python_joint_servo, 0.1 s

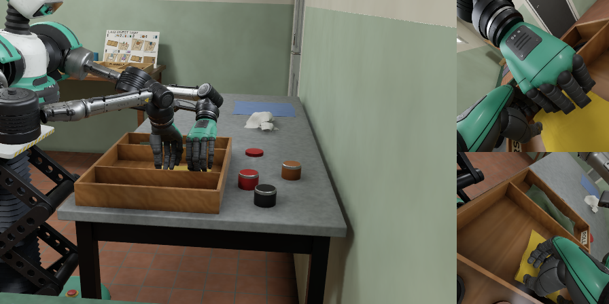R joints 83 50 -77 100 97 -73 -43, 482 -139 890, 1 -20 -98, 1 98 -20, 20, tips 15 29 124, 21 65 125, 4 64 125, -13 65 122, -27 67 109. L joints 77 -1 -59 46 96 -67 -68, 580 -140 892, 5 -23 -97, 14 97 -22, 20, tips 15 -30 125, 21 -64 125, 3 -64 126, -12 -65 122, -27 -67 109. Torso joints 226. Base. Camera 732 -1287 1325, -6 95 -32, 100 7 3
right.servo_j([1.444, 0.881, -1.346, 1.751, 1.692, -1.275, -0.759])
right.gripper.move(0.020)
right.move_thumb(0.015, 0.029, 0.124)
right.move_index(0.021, 0.065, 0.125)
right.move_middle(0.004, 0.064, 0.125)
right.move_ring(-0.013, 0.065, 0.122)
right.move_little(-0.027, 0.067, 0.109)
left.servo_j([1.341, -0.015, -1.038, 0.798, 1.669, -1.170, -1.181])
left.gripper.move(0.020)
left.move_thumb(0.015, -0.030, 0.125)
left.move_index(0.021, -0.064, 0.125)
left.move_middle(0.003, -0.064, 0.126)
left.move_ring(-0.012, -0.065, 0.122)
left.move_little(-0.027, -0.067, 0.109)
torso.move(0.226)
base.move(0.000, 0.000, 0.000)

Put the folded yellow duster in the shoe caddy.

right.servo_j([1.456, 0.881, -1.328, 1.752, 1.714, -1.294, -0.754])
right.gripper.move(0.021)
right.move_little(-0.027, 0.067, 0.110)
left.servo_j([1.366, -0.012, -1.045, 0.816, 1.656, -1.188, -1.130])
left.move_thumb(0.015, -0.029, 0.125)
left.move_middle(0.004, -0.066, 0.126)
